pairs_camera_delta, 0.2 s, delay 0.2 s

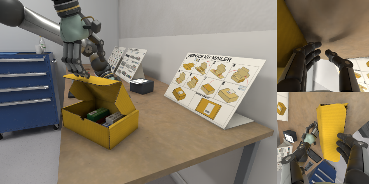R -147 -87 478, 19 77 61, -50 61 -62, 75, tips 0 -47 145, 23 47 147, 0 46 147, -23 47 147. L -56 70 661, 52 85 -10, 55 -24 80, 11, tips 0 15 145, 23 -13 147, 0 -13 147, -23 -13 147. Base. Camera 310, 3 -95 -31

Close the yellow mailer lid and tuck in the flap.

R: position x=-2 y=+29 z=+8 rotation rx=+0.1 ry=+0.0 rz=-0.1 grip=-7 thumb thumb_x=+0 thumb_y=+6 thumb_z=-1 index index_x=+0 index_y=-6 index_z=+0 middle middle_x=+0 middle_y=-6 middle_z=+0 ring ring_x=+0 ring_y=-8 ring_z=+0 | L: position x=+0 y=+0 z=+0 rotation rx=+0.0 ry=+0.0 rz=-0.1 grip=+1 thumb thumb_x=+0 thumb_y=+0 thumb_z=+0 index index_x=+0 index_y=-1 index_z=+0 middle middle_x=+0 middle_y=-1 middle_z=+0 ring ring_x=+0 ring_y=+0 ring_z=+0 | base forward=+0 left=+0 turn_left=+0.0
